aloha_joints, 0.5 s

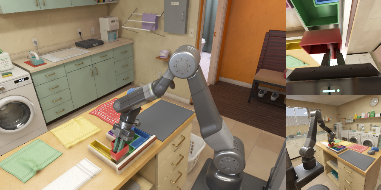R joints -14 35 88 38 52 -93, 532 172 101, 6 51 -86, -99 12 0, 17. Torso joints 468. Camera -8 695 807, 51 -72 -48, -82 -57 -3
[-0.236, 0.618, 1.539, 0.662, 0.902, -1.615, 0.15, 0.468]

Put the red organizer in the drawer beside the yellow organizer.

[-0.237, 0.629, 1.538, 0.669, 0.896, -1.632, 0.18, 0.468]
